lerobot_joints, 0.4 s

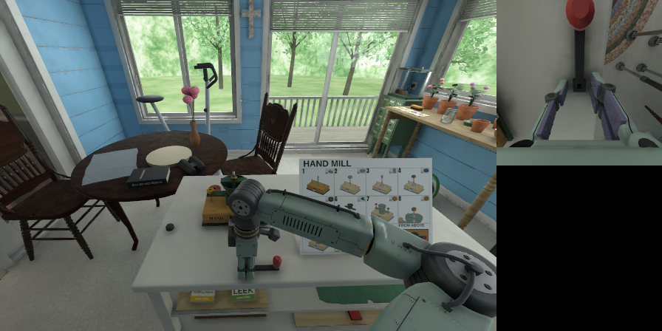R joints 57 94 -83 129 98 -92 -25, 588 58 21, -1 2 -100, -99 -15 0, 38. Torso joints 596. Base. Camera 246 11 551, 86 10 -50, 12 -99 0
{"j1.pos": 56.7, "j2.pos": 93.8, "j3.pos": -82.7, "j4.pos": 129.5, "j5.pos": 98.2, "j6.pos": -92.2, "j7.pos": -25.4, "grip.pos": 32, "t1.pos": 596.0, "forward.pos": 0.0, "left.pos": 0.0, "turn_left.pos": 0.0}

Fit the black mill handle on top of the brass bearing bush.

{"j1.pos": 56.8, "j2.pos": 93.7, "j3.pos": -82.8, "j4.pos": 129.6, "j5.pos": 98.0, "j6.pos": -92.0, "j7.pos": -25.4, "grip.pos": 0, "t1.pos": 596.0, "forward.pos": 0.0, "left.pos": 0.0, "turn_left.pos": 0.0}
